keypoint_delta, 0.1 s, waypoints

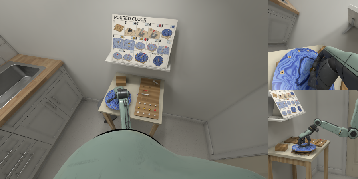R -137 778 502, -2 100 4, -31 -5 95, 5, tips 22 38 129, 24 70 131, 8 54 76, -13 51 68. Base. Head -17 53. Camera 822, 0 80 61, 100 0 0

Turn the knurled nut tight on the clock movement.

R498501498496500506514500498t502507498i501494497m500500500r500499500 B500500500 E504500
